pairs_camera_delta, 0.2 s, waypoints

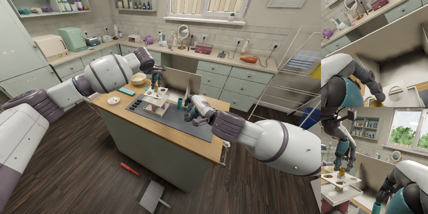R 132 18 621, -36 31 88, 8 -93 36, 20, tips 24 30 133, 25 86 135, 9 55 93. L -31 -141 784, 2 71 70, -20 69 -70, 0, tips 5 -46 153, 39 -74 155, 9 -55 87. Base. Head 0 43. Camera 648, 0 -73 -68

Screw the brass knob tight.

R: position x=-1 y=+0 z=+0 thumb thumb_x=+0 thumb_y=+0 thumb_z=+0 index index_x=+0 index_y=+0 index_z=+0 middle middle_x=+0 middle_y=+0 middle_z=+0 | L: position x=-1 y=+0 z=+1 rotation rx=-0.5 ry=+0.0 rz=-0.1 grip=+12 thumb thumb_x=+5 thumb_y=+11 thumb_z=+0 index index_x=-6 index_y=-9 index_z=+0 middle middle_x=+0 middle_y=+0 middle_z=-1 | base forward=+0 left=+0 turn_left=+0.0
